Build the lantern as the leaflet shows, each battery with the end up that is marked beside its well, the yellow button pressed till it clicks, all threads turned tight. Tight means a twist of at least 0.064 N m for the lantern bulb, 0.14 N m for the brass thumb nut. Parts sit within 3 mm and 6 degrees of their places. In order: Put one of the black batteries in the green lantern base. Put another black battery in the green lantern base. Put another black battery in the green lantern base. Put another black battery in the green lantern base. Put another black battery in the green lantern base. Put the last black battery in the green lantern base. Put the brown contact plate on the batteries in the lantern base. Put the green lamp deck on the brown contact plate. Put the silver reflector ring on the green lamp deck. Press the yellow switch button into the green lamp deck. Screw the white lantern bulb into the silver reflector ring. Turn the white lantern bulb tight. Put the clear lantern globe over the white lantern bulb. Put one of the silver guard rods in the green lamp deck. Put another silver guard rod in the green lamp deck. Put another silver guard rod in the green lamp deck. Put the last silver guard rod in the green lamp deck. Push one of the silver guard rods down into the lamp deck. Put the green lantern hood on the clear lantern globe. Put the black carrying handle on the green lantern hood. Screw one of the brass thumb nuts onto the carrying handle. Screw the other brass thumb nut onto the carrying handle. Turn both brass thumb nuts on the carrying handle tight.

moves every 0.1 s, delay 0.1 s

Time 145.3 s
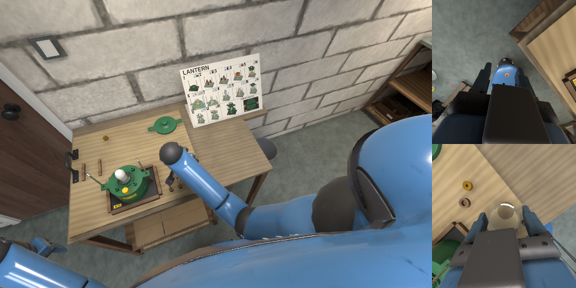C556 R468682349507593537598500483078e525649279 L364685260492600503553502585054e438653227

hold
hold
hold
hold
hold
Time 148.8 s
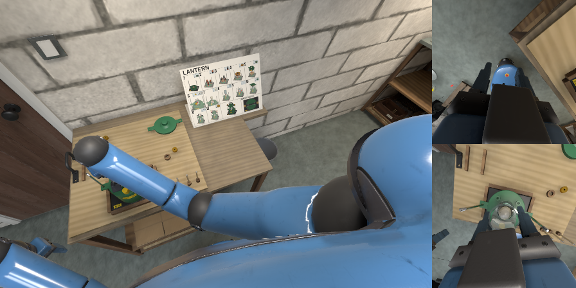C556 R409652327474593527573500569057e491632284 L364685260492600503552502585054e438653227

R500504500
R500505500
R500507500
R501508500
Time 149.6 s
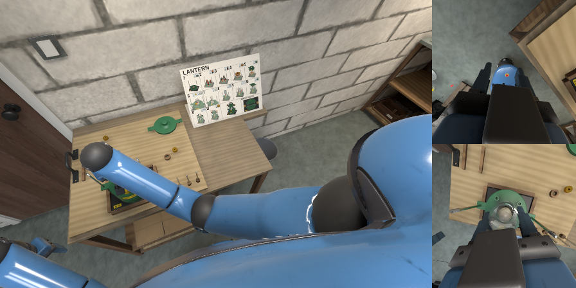C556 R409658327474592528573500569057e493634283 L364685260492600503553502585054e438653227

hold
R500500500500500500513
hold
hold
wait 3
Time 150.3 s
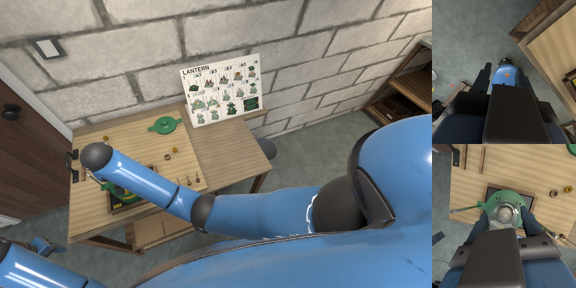C556 R409658327474593528573500569070e493634283 L364685260492600503553502585054e438653227

R500495500
R500488500
R500481500
R500478500
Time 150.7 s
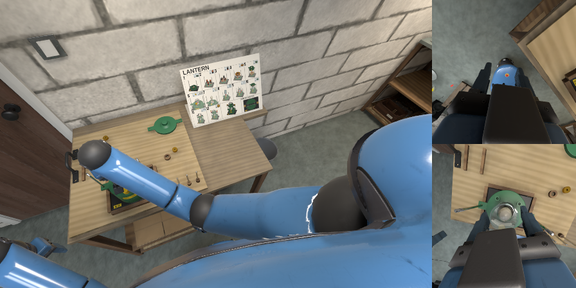C556 R409653327474592528573500569070e492633284 L364685260492600503553502585054e438653227

R501479499500501500500
R503482497500501501500
R510490491501502505500
R521500481503503510500
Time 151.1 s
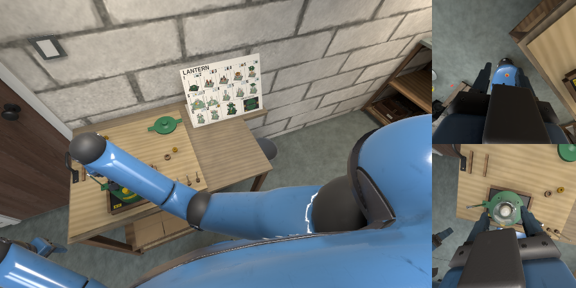C556 R410646326472592528573501568070e490632284 L364686260492600503553502585054e438653227

R535510478502504511500
R549519482499505508500
R556526492496506502500
R558532501494505495500
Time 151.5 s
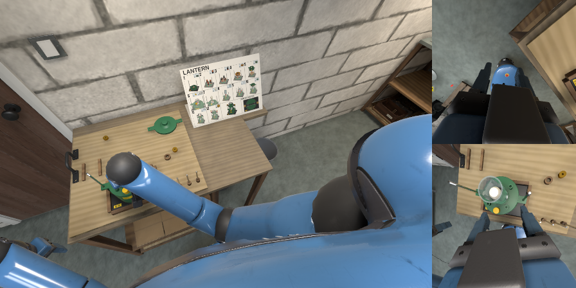C556 R427652318463587531577511563070e508644277 L364685260492600503553501585054e438653227

R551535509492504489500
R541534514490503484500
R530529513491501484500
R518521510494501489500
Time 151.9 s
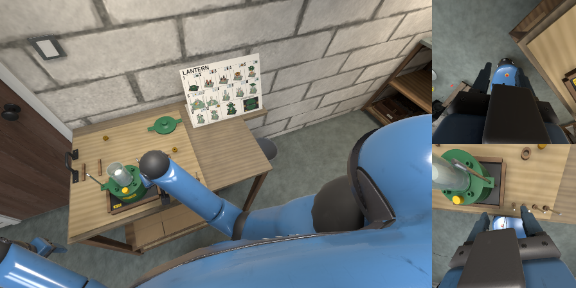C556 R449667322482596520582503558070e521649276 L364685260492600503553502585054e438653227

R510512505497501494500
R504504501499500497500
hold
hold
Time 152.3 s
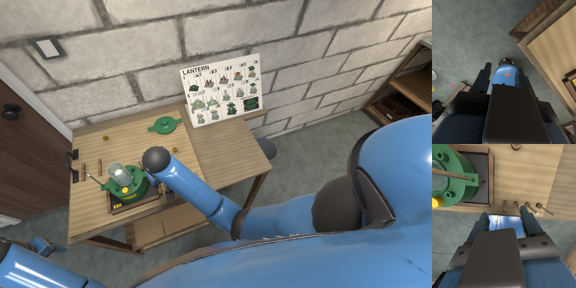C556 R451670324488598517582500557070e520648277 L364685260492600503553502585054e438653227

hold
R500500500500500500460
R500500500500500500460
R501500500500500500460
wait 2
